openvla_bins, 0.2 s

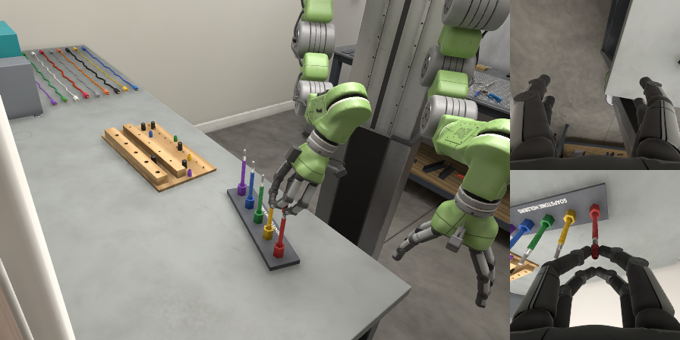R 56 74 813, -48 78 40, 21 55 -81, 7, tips 18 -11 146, 18 12 147, -18 6 145, -18 -5 146. L 339 183 677, -8 84 54, -76 -40 51, 126, tips 18 74 147, 18 -74 147, -18 -74 147, -18 74 147. Base. Camera 670, 8 -84 -54

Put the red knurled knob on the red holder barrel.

128 130 129 128 128 128 0 128 128 128 128 128 128 128 128 128 128 128 128 128 128 128 128 128 128 255 128 128 128 128 128 128 128 128 128 128 128 128 128 128 128
